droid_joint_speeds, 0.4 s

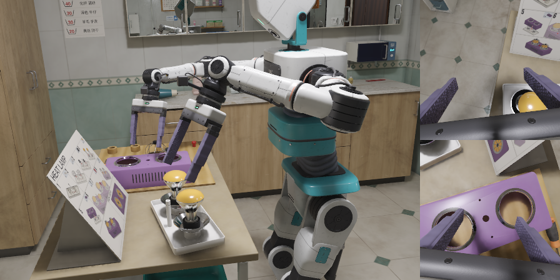R joints 87 38 -87 78 -86 72 -27, 596 -169 159, 18 28 -94, 91 -42 4, 100. L joints 93 77 -78 118 -109 88 60, 491 402 269, 47 18 -86, 35 -94 0, 128. Torso joints 387. Base. Camera 519 1317 625, -11 -95 -30, -99 13 -4

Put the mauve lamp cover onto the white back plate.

[-0.01, -0.19, 0.02, -0.42, 0.16, 0.29, -0.89, 0.22, 0.00, 0.00, 0.00, 0.00, 0.00, 0.00, 0.00, 0.00, 0.000, 0.000, 0.000, 0.000]
